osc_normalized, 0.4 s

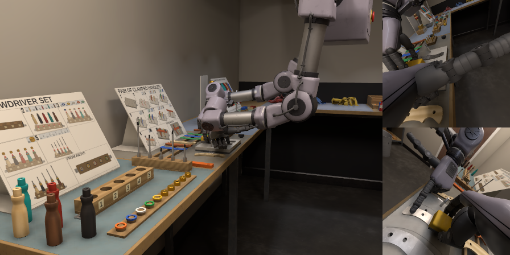R 492 -5 894, 0 1 -100, -13 99 1, 33, tips 12 21 124, 22 69 125, 5 69 124, -12 43 56, -28 40 51. L 371 68 856, -27 -5 -96, -50 86 9, 78, tips 122 -1 32, 31 -148 91, 5 -40 64, -11 -38 59, -27 -36 55. Base. Camera -133 1267 1196, 49 -86 -18, -87 -49 0

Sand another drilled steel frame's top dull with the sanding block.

[-0.097, -0.011, 0.000, 0.000, 0.000, 0.000, 0.61, 0.000, 0.000, 0.000, 0.000, 0.000, 0.000, 0.000, 0.000, 0.000, 0.000, 0.000, 0.000, 0.000, 0.000, 0.000, 0.000, 0.000, 0.000, 0.000, 0.000, 0.000, -0.30, 0.000, 0.000, 0.000, 0.000, 0.000, 0.000, 0.000, 0.000, 0.000, 0.000, 0.000, 0.000, 0.000, 0.000, 0.000, 0.000, 0.000, 0.000]
